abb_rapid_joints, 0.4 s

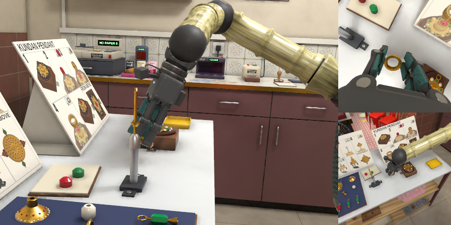R joints 118 18 75 105 -91 -69 -105, 724 139 920, 42 11 -90, 24 -97 -1, 45. Torso joints 434. Camera 642 962 1152, 2 -98 -21, -100 -3 4
MoveAbsJ [117.9,18.0,75.1,105.2,-90.7,-69.4,-105.2], vmax, fine, tool0;
g_MoveTo 44.9;
Set_torso [434.1];

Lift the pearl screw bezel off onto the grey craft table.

MoveAbsJ [121.8,17.7,72.3,117.5,-110.8,-68.5,-84.3], vmax, fine, tool0;
g_MoveTo 36.4;
